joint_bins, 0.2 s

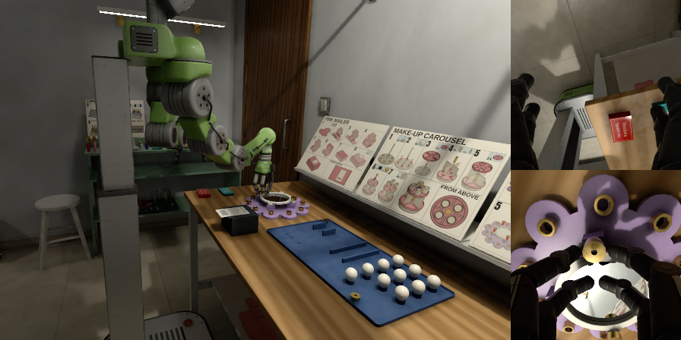R joints -39 36 11 56 133 130 139, 513 152 71, 0 0 -100, 84 55 0, 28, tips 18 -23 147, 18 21 147, -18 10 143, -18 -10 143. L joints 63 -18 84 48 118 150 -143, 269 564 151, 0 0 -100, 95 -31 0, 126, tips 18 74 147, 18 -74 147, -18 -74 147, -18 74 147. Torso joints 701. Base. Camera -130 -1120 539, 41 88 -25, 91 -42 4

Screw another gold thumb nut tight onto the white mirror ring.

127 133 131 115 134 119 46 65 128 128 128 128 127 129 128 132 130 128 124 130 128 128 128 128 128 128 128 255 128 128 128 128 128 128 128 128 128 128 128 128 128 128 128 128
